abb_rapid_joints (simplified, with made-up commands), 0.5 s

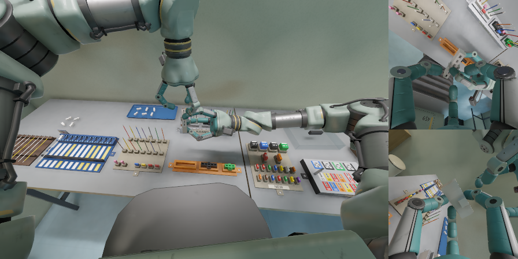R joints 88 49 -114 115 -132 -39 -75, 424 -11 237, 0 100 9, 86 -5 51, 26, tips 0 -18 144, 28 14 147, -13 4 142. L joints 114 13 -89 93 -103 118 13, 432 -3 298, -6 0 -100, 87 -49 -5, 45, tips 0 31 133, 26 -15 133, -26 -15 133. Torso joints 308. Base. Camera 105 -9 561, 67 -6 -74, -9 -100 0
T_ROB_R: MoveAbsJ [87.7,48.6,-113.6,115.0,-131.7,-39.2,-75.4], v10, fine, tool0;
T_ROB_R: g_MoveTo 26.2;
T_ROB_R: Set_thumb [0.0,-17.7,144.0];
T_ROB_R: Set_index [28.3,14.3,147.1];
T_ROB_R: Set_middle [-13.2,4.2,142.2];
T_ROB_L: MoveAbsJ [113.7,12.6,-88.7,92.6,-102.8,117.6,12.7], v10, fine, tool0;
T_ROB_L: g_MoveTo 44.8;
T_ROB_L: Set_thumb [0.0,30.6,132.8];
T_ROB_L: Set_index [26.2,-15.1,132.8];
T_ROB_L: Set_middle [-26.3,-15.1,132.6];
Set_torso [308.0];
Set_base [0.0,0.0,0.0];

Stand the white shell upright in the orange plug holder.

T_ROB_R: g_MoveTo 11.0;
T_ROB_R: Set_thumb [-1.0,-13.9,142.4];
T_ROB_R: Set_index [13.2,3.2,140.9];
T_ROB_R: Set_middle [-7.9,8.6,141.2];
T_ROB_L: MoveAbsJ [112.5,12.1,-88.4,93.7,-103.3,116.5,14.9], v30, fine, tool0;
T_ROB_L: Set_thumb [0.0,30.2,133.3];
T_ROB_L: Set_index [26.4,-15.3,132.9];
T_ROB_L: Set_middle [-26.8,-14.9,133.0];
Set_base [0.0,0.1,0.0];
